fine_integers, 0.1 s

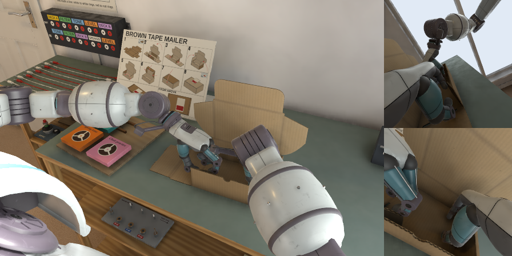R 690 -260 23, 0 1 -100, 99 11 0, 22, tips 20 28 152, 23 85 154, 9 54 91. L 629 -124 39, -9 -35 -93, -9 94 -34, 15, tips 24 -33 133, 25 -83 136, 8 -54 93. Base. Camera 56 -500 710, 66 47 -59, 54 -84 -6
69002,-25953,2257,-20994,-23334,-91,2152,2029,2782,15238,2261,8535,15364,877,5412,9112,62874,-12406,3909,1115,-29849,5319,1543,2425,-3296,13300,2543,-8334,13572,845,-5426,9306,0,0,0

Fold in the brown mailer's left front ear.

68972,-25898,1058,-20978,-23337,-79,2570,2162,2602,15301,2194,9023,15454,874,5419,9132,62079,-13168,3809,1116,-29839,5311,1567,2430,-3280,13305,2561,-8396,13489,842,-5427,9385,-4,-7,-1
